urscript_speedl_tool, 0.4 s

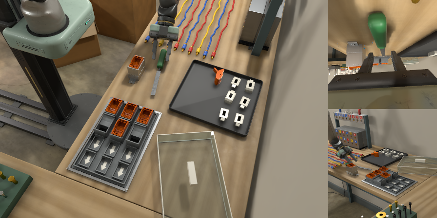R 1 765 786, -13 64 -75, 98 0 -18, 43. Base. Camera 814, 1 82 57, 100 -2 0

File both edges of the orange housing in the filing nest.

speedl(in_tool([0.032, -0.001, 0.036, 0.00, 0.00, 0.00]), a=5)
rq_move(154)
set_base([0.000, 0.000, 0.000])
